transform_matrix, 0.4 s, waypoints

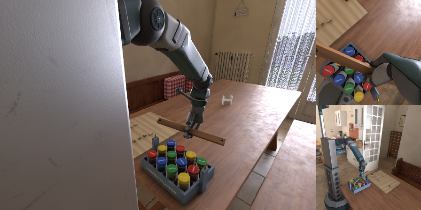R -15 -572 922, 16 68 -71, -18 -69 -70, 0, tips 16 45 122, 23 52 124, 5 49 124. Base. Camera -227 -28 1303, 50 -77 -39, -84 -54 -2
matrix: 0.971 -0.178 0.160 -0.015 -0.239 -0.691 0.683 -0.572 -0.011 -0.701 -0.713 0.922; gripper: 0.000; thumb: 0.016 0.045 0.122; index: 0.023 0.052 0.124; middle: 0.005 0.049 0.124
base: 0.000 0.000 0.000

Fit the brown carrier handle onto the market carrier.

matrix: 0.886 -0.328 0.329 0.010 -0.443 -0.384 0.810 -0.520 -0.140 -0.863 -0.485 0.903; thumb: 0.017 0.057 0.117; index: 0.021 0.043 0.121; middle: 0.006 0.044 0.121
base: 0.000 0.000 -0.001
